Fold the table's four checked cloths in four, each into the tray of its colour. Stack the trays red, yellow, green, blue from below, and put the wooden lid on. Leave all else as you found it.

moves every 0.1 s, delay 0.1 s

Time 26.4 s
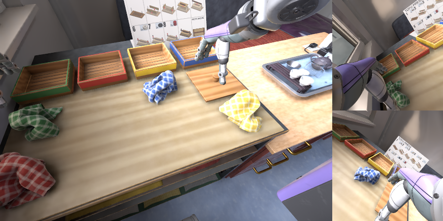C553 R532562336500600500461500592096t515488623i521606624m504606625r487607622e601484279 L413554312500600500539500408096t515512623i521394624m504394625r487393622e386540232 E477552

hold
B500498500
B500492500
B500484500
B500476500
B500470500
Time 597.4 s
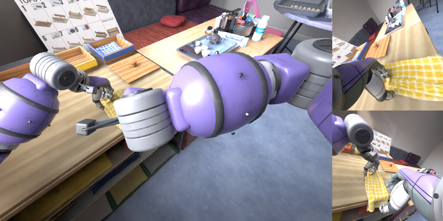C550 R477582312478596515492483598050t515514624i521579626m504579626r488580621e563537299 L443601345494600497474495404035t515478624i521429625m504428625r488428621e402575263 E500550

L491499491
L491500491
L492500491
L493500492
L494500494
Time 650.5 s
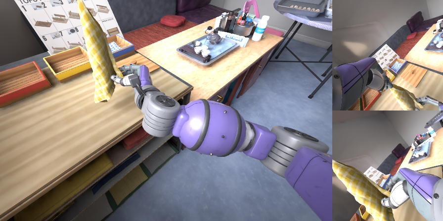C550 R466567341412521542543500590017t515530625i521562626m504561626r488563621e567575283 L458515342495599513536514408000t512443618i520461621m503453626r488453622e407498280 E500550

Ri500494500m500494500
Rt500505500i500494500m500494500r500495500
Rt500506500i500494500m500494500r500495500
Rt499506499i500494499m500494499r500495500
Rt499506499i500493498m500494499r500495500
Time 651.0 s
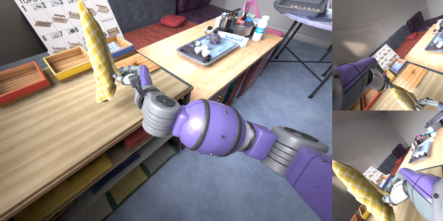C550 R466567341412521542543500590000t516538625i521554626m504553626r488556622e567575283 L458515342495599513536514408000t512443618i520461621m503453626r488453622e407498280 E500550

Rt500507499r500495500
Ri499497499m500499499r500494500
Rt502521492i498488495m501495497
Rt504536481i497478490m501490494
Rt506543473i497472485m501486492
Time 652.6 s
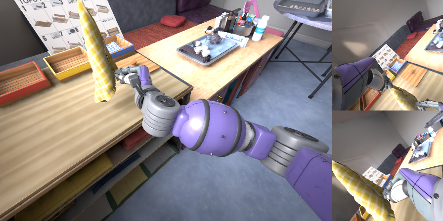C550 R466567341412521542543500590000t514545624i521551626m503547625r488547622e567575283 L458515342495599513536514408000t512443618i520461621m503453626r488453622e407498280 E500550

hold
hold
hold
hold
hold
R500497495499499497500 L495501500500503500500
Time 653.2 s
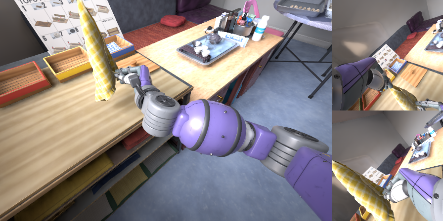C550 R466567341412521542543500590000t514545624i521551626m503547625r488547622e567575283 L458515342495599513536514408000t512443618i520461621m503453626r488453622e407498280 E500550

R499495489497499493500e501489508 L489501500500506500500
R498491481496499489500e498483513 L482503500500511500500
R498488477495499486500 L478504500500514500500
R498485474494498484500 L476505500500515500500
R498484475494498483500 L477506500500515499500
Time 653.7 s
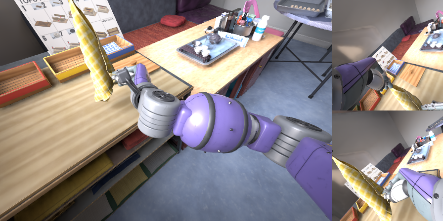C550 R465564334415535540542499591000t514545624i522551626m503547625r488547622e567570287 L452516342497599513523514404000t512443618i520461621m503453626r488453622e399502275 E500550

R498484475495498483500e483474517 L478508501501515499500
R499483476496499483500e481471517 L479510502501514499500
R498481476496498483500 L479512501501514499500
R497480478496498483500 L480513500501514498500
R495479479497498483500e473464514 L481513500501515498500
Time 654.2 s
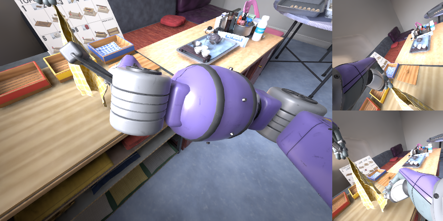C550 R465556321429562533539495592000t514545624i522552626m503548625r488547622e558557295 L441521343502599515497515401000t512443618i520461621m503453626r488453622e389510266 E500550

R494478480497498483500e474455513 L482514499501514498500
R493477481497498483500e474449510 L482515498501514497500
R493478482498498483500m503485492e474450505 L484514497501514497500
R491479483498498483500t508536477e477448502 L485514496500514498500
R491479484498497483500e477445497 L486514495500513499500
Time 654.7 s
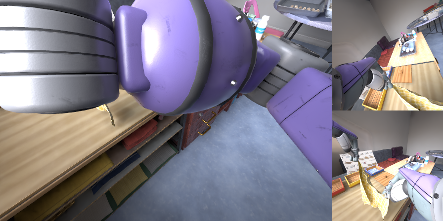C550 R463546311449582527533489594000t513547623i522551626m502551627r488547622e545535301 L432528342510598515473517405000t511443618i520461621m503453626r488453622e382518257 E500550

R490480485498497483500e478445493 L487513494500513499500
R489482485498497484500m502484490e477453489 L488512493499512499500
R490484488499497487500m502483490e480462488 L490509494499510499500
R493489492499498490500e486473490 L493507495499507499500
R496494496499499494500 L497503497500504500500
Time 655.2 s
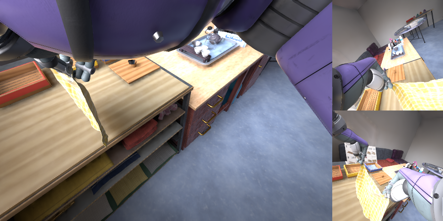C550 R459537303473594523524484596000t513548623i522551626m503552628r488547622e533509297 L426534339514598512453517413000t512443618i520461621m503453626r488453622e379522252 E500550

hold
hold
hold
hold
Lt508476484
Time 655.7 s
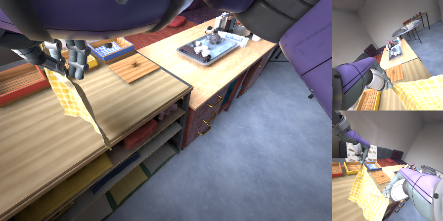C550 R458536302478595522522483596000t513548623i522551626m504552628r488547622e531506296 L425535338515598511450517415000t512443618i520460621m503454625r488453622e379522251 E500550

hold
hold
Lt504499500i500499500m502501497r500496500
hold
Lt504497499
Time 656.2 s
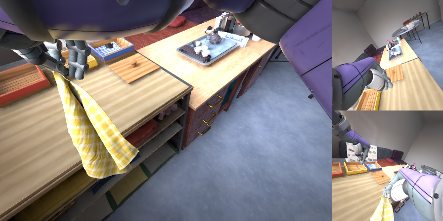C550 R458536302478595522522483596000t513548623i522551626m504552628r488547622e531506296 L425535338515598511450517415000t513443618i520459622m503453625r488453622e379522251 E500550

Lt504487493i499507495m501506496
Lt503489495i499506495m500505497
Lt502496500i500502498m500503499
Lt502504503i502496500m500501500
Lt501513506i503491502m501498501
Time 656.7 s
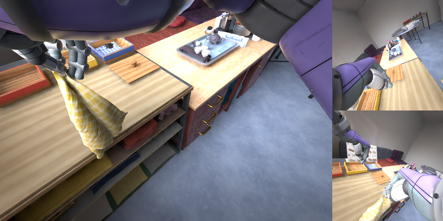C550 R458536302478595522522483596000t513548623i522551626m504552628r488547622e531506296 L425535338515598511450517415000t512442619i520459620m502452624r488449622e379522251 E500550

Lt500515504m500498501
Lt500513504i502493502m500499501
Lt499512504
Lt498511506i503494503
hold
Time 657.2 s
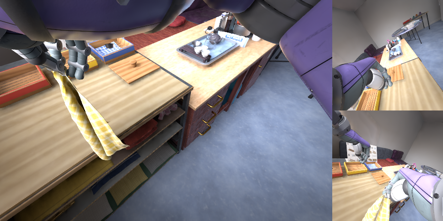C550 R458536302478595522522483596000t513548623i522551626m504552628r488547622e531506296 L425535338515598511450517415000t513443619i522457619m503452625r488449622e379522251 E500550

Lt497511505i503495504
Lt497516503i503494503m500498501
Lt496516504i503494503
Lt496515504
Lt496509504i502498501m499498501
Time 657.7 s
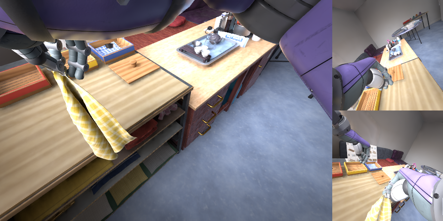C550 R458536302478595522522483596000t513548623i522551626m504552628r488547622e531506296 L425535338515598511450517415000t514445620i524453622m503452625r488449622e379522251 E500550

hold
Lt495509503
Lt495513503i501497501m500497501
hold
Li501497501
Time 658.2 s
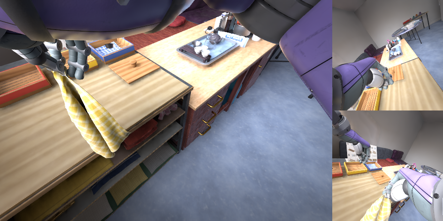C550 R458536302478595522522483596000t513548623i522551626m504552628r488547622e531506296 L425535338515598511450517415000t514446622i526452622m503452625r488449622e379522251 E500550

Lt495508503i501500501
Lm499498501
Li501500500m499497501
Lt495511503i500497501m499497502
hold
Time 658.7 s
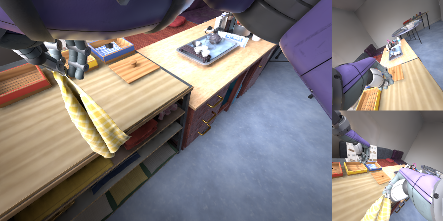C550 R458536302478595522522483596000t513548623i522551626m504552628r488547622e531506296 L425535338515598511450517415000t514447623i526452623m503453625r488449622e379522251 E500550

hold
hold
Li501499500
hold
hold
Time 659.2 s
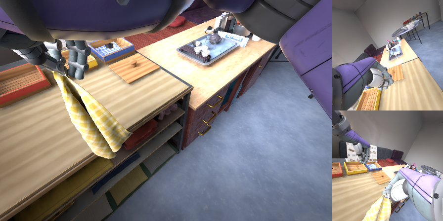C550 R458536302478595522522483596000t513548623i522551626m504552628r488547622e531506296 L425535338515598511450517415000t514448623i526450624m503452626r488449622e379522251 E500550

hold
hold
hold
hold
Lm499496501
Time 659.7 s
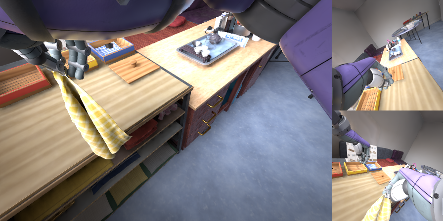C550 R458536302478595522522483596000t513548623i522551626m504552628r488547622e531506296 L425535338515598511450517415000t514449623i526450623m503452626r488449622e379522251 E500550

hold
hold
Li500499500
Lt496510502
hold
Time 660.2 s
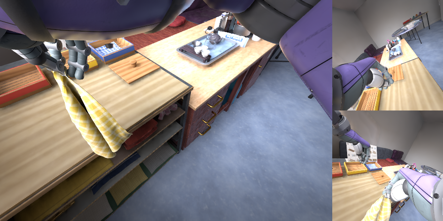C550 R458536302478595522522483596000t513548623i522551626m504552628r488547622e531506296 L425535338515598511450517415000t514449623i526450623m502452625r487449622e379522251 E500550

hold
Lm499497502
Lt496505502i500501500m499498502
hold
Lt496506502
Lt496510502i500499500m500497501
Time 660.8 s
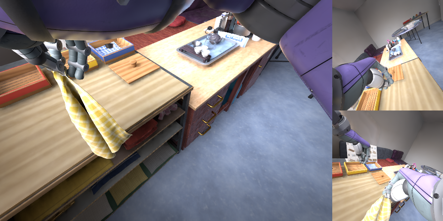C550 R458536302478595522522483596000t513548623i522551626m504552628r488547622e531506296 L425535338515598511450517415000t514449623i526450623m502452626r487449622e379522251 E500550

hold
Lt496509502
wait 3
Lm499497502
Lt496509502
hold
Lm499497501
hold
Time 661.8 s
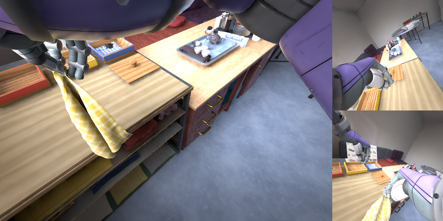C550 R458536302478595522522483596000t513548623i522551626m504552628r488547622e531506296 L425535338515598511450517415000t514451624i526450623m502452626r487449622e379522251 E500550

Lt497508502
Li499500501
hold
Li499500500
hold
Lm499496501
hold
hold
Lt498508501m499497502
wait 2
Lt499502500i500502499m499499500
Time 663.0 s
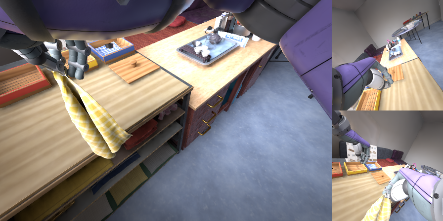C550 R458536302478595522522483596000t513548623i522551626m504552628r488547622e531506296 L425535338515598511450517415000t513453624i525450623m501450627r487449622e379522251 E500550

Lt499497499i499504499
R502499503500498500500 L499501501499500499500t500499499i499500500m499498500r500497500
R505499506500495499500e514496502 L499503501498498498500t500509500i498490502m498491501r500495500
R509498510499491498500e524489501 L499505502497497496500t500518501i499484502m499485501r500484501
R512497513499488498500e532486500 L498506502497496495500t501517501i500484502m500490500r499488500
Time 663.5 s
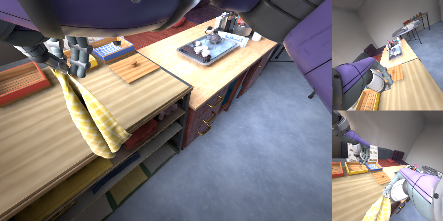C550 R459535303478595521519483597000t513548623i522551626m504552628r488547622e534506296 L425536338516598510451517414000t512457624i524449623m500446628r487447622e379522251 E500550

R512495515499487498500e534487499 L498507503496495494500i500490501m500491500r500492499
R512494515499486497500e532494500 L499507502496495494500t502504500i498495500m500494501r501496499
R512493515499486497500e529501501 L500508501496495493500m500495501
R511492515500487498500e526504501 L499508501496494492500m500497500
R511490515500486498500 L500509501496494491500t501500500
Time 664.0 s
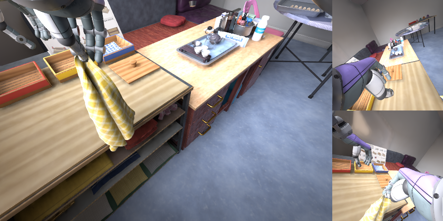C550 R465533310478597514496484599000t513548622i522551626m504552628r488547622e549501296 L424539339526597505460516410026t513474625i522433625m500431629r487433621e378523250 E500550

R511488514501486498500 L501510500496494491500i500500501
R511486515501487498500 L501510499496494492500m499500500
R510485515501487498500 L501511498495494491500
R509486514500486498500 L502510498496494491500
R508487513500486498500 L502511498496494491500
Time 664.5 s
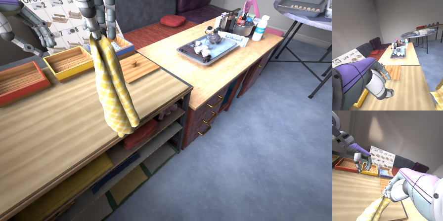C550 R470526317479597510471484594000t513548622i522551626m503552628r488547622e561503296 L425544339540592501472513405027t514474625i522433625m500431628r487432622e377525248 E500550

R507488513501486498500 L502510498496494491500i499500500
R506490512501487499500 L502510499496494491500
R506492512501486499500 L502510499497495492500t501499500
R505493511501486499500 L502510498497496492500
R504493511502486499500e506502499 L502509498497497492500
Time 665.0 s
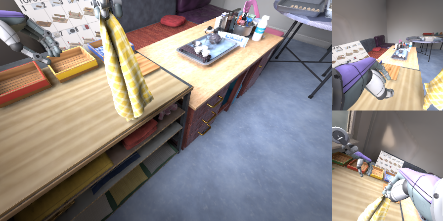C550 R474521324480598506449484584000t513549622i522551626m503552628r488547622e567506295 L427549338554584500484510402027t514474625i521433625m500431628r487432622e376527244 E500550

R503493511502487499500e503502500 L502509498498497492500
R503493511502487499500 L503509498498497492500
R502494510501486499500i496473486 L503509499498497492500
R502495510501486498500 L503510498497497492500
R502495510501486498500 L503509498497497492500
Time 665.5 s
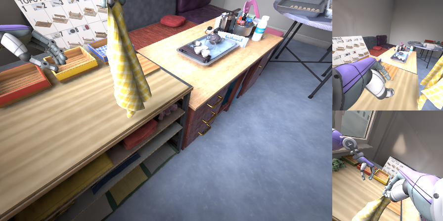C550 R476518329480598504429483569000t513549622i522551626m503552628r488547622e568509296 L429554337565576500491507401026t515473625i521433625m500431628r487432622e376529242 E500550

R502496509501486499500 L504509498498497492500
R502497509501486499500 L504509498498497492500
R502499510502487499500 L504509498498497492500
R502500510502487500500 L503508498498497492500
R502500509501486500500 L504509498499497492500
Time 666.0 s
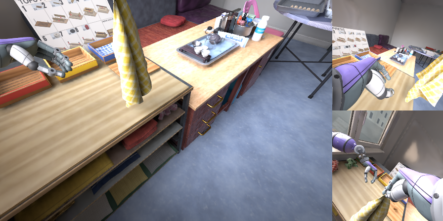C550 R477516334482598501414484549000t513549622i522551626m503552628r488547622e565511297 L431558336576565501497504400026t515473625i521433625m500431628r487432622e375530239 E500550

R501499509501486500500 L505509497499497493500
R501500509501486500500 L505509497499497493500
R502501509501487500500 L505508497500496493500
R502500509501487500500 L505508497500496493500
R501500508502486500500 L506508497499496493500
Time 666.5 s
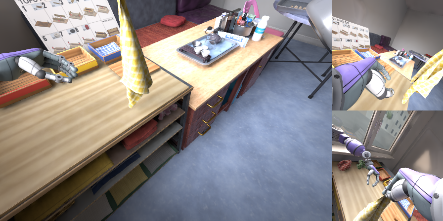C550 R478516338482598499406483528000t513550622i522551626m503553628r488547622e559513299 L433562335583556503503502400026t515473625i521433625m500431628r487432622e375531237 E500550

R501500508502486500500 L506507497499497493500
R501500509501486500500 L506508497500497493500
R501500507501488500500 L505507497500497494500
R500500505501491500500 L503505498499497495500
R500499503501495500500 L502503499
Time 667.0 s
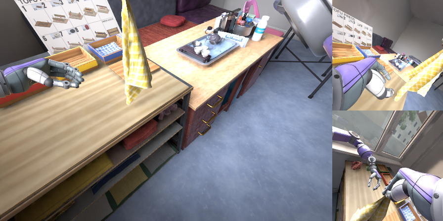C550 R479516343482598496402482502000t513550622i522551626m503553628r488547622e550511299 L437565334589545509510501401026t515473625i521433625m500431628r487432622e374532235 E500550

hold
R500500500
hold
hold
hold
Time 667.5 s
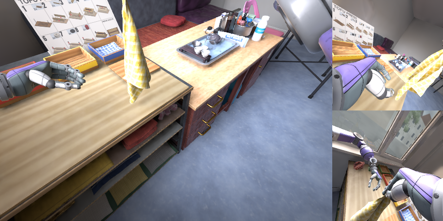C550 R479516344482598496402482498000t513550622i522551626m503553628r488547622e548510299 L437566333590542510511499401026t515473625i521433625m500431628r487432622e374532235 E500550

hold
hold
hold
hold
hold
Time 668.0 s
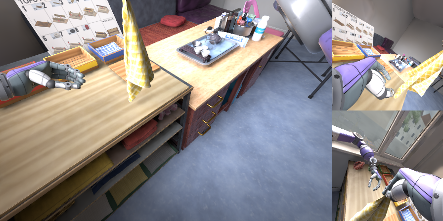C550 R479516344482598496402482498000t513550622i522551626m503553628r488547622e548510299 L437566333590543510511499401026t515473625i521433625m500431628r487432622e374532235 E500550

hold
hold
hold
hold
hold
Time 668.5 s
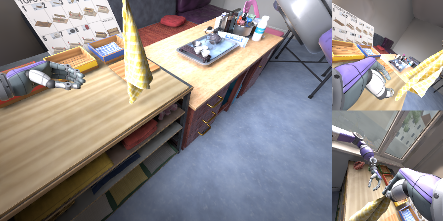C550 R479516344482598496402482498000t513550622i522551626m503553628r488547622e548510299 L437566333590543510511499401026t515473625i521433625m500431628r487432622e374532235 E500550

hold
hold
hold
hold
hold
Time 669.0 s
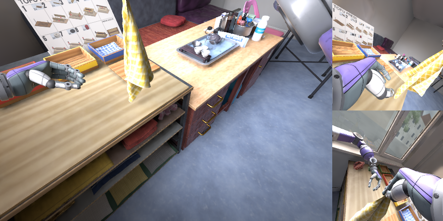C550 R479516344482598496402482498000t513550622i522551626m503553628r488547622e548510299 L437566333590543510511499401026t515473625i521433625m500431628r487432622e374532235 E500550

hold
hold
hold
hold
hold
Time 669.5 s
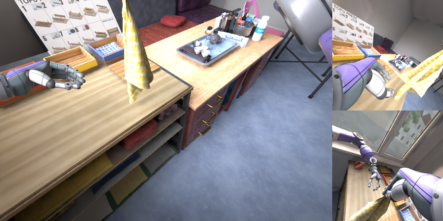C550 R479516344482598496402482498000t513550622i522551626m503553628r488547622e548510299 L437566333590543510511499401026t515473625i521433625m500431628r487432622e374532235 E500550

hold
hold
hold
hold
hold
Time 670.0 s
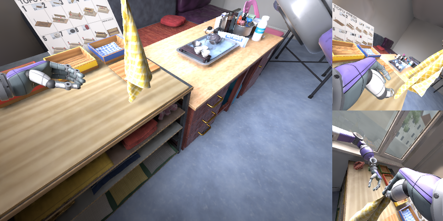C550 R479516344482598496402482498000t513550622i522551626m503553628r488547622e548510299 L437566333590543510511499401026t515473625i521433625m500431628r487432622e374532235 E500550

hold
hold
hold
hold
hold
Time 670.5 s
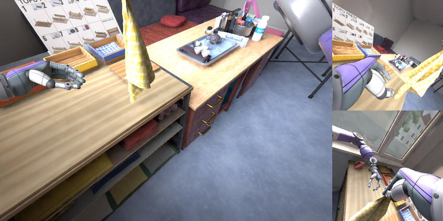C550 R479516344482598496402482498000t513550622i522551626m503553628r488547622e548510299 L437566333590543510511499401026t515473625i521433625m500431628r487432622e374532235 E500550

hold
hold
hold
hold
hold
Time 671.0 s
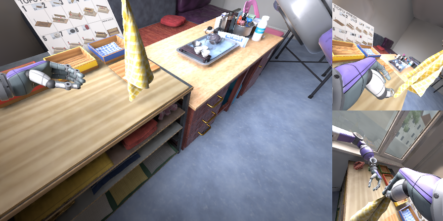C550 R479516344482598496402482498000t513550622i522551626m503553628r488547622e548510299 L437566333590543510511499401026t515473625i521433625m500431628r487432622e374532235 E500550

hold
hold
hold
hold
hold
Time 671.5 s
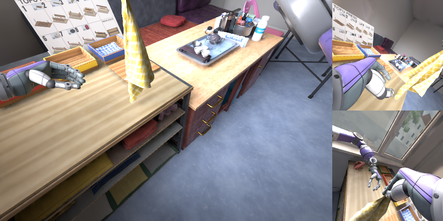C550 R479516344482598496402482498000t513550622i522551626m503553628r488547622e548510299 L437566333590543510511499401026t515473625i521433625m500431628r487432622e374532235 E500550

hold
hold
hold
hold
hold
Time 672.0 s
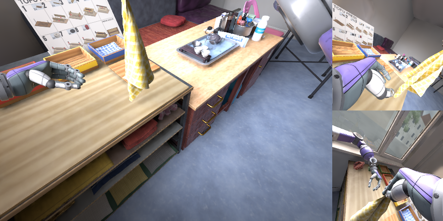C550 R479516344482598496402482498000t513550622i522551626m503553628r488547622e548510299 L437566333590543510511499401026t515473625i521433625m500431628r487432622e374532235 E500550

hold
hold
hold
hold
hold
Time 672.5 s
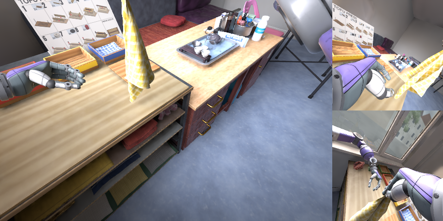C550 R479516344482598496402482498000t513550622i522551626m503553628r488547622e548510299 L437566333590543510511499401026t515473625i521433625m500431628r487432622e374532235 E500550

hold
hold
hold
hold
hold
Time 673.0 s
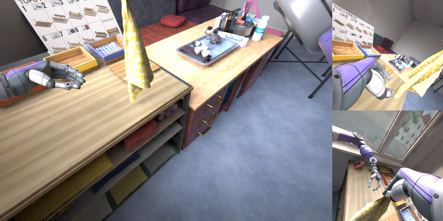C550 R479516344482598496402482498000t513550622i522551626m503553628r488547622e548510299 L437566333590543510511499401026t515473625i521433625m500431628r487432622e374532235 E500550

hold
hold
hold
hold
hold
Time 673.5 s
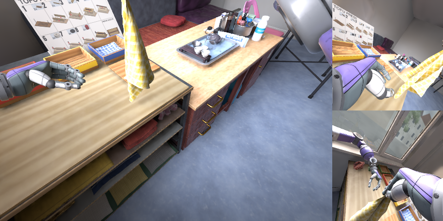C550 R479516344482598496402482498000t513550622i522551626m503553628r488547622e548510299 L437566333590543510511499401026t515473625i521433625m500431628r487432622e374532235 E500550

hold
hold
L507499505500503498500t500497500i500503500m501504500r500503500
L514498512500507497500t500495499m501505499
L522498519500511495500t500498500m499503500
L526498522500514495500r500501500
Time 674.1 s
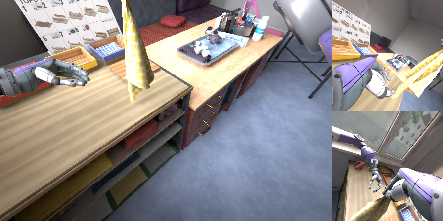C550 R479516344482598496402482498000t513550622i522551626m503553628r488547622e548510299 L440566335591541506507499400021t515471625i521435626m501434628r487435621e375533239 E500550

L528498521500515494500
L526498518500515494500e517520538
L523499513500513494500e516520529
L521500509500511495500e516520525
L519500505500507497500e512516516
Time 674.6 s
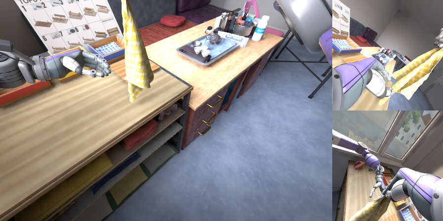C550 R479516344483598496402482498000t513550622i522551626m503553628r488547622e548510299 L454564344593530480479500402020t515471625i521436625m499434629r487436621e383542258 E500550

L519500502500505498500e509513510
L517500499500503498500e507512507
L517500498499503498500e506510504
L516500496e505509504
L513500495500502499500
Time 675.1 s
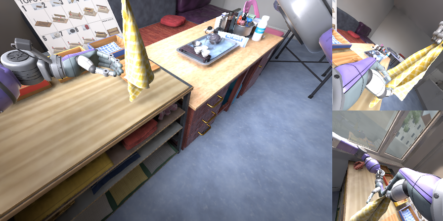C550 R479515344482598496402482498000t513550622i522551626m503553628r488547622e548510299 L464564344592526472471500404020t515471625i521436625m499434629r487436621e388549264 E500550

L511501494
L510500494m500500499
L509500494m501500499e500505497
L508500493m501501499e500507497
L508500493m501501499
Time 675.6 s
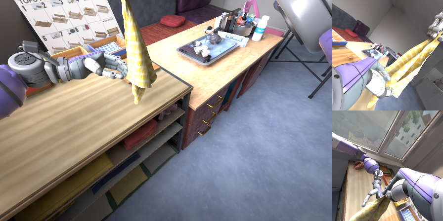C550 R479516344482598496402482498000t513550622i522551626m503553628r488547622e548510299 L469564341592526471470501405020t515471625i521436625m500434628r487436621e388552263 E500550

L508500494m501501499
L507500494m501501499
L506500494
L505500495m501500499
L504500497m501500499
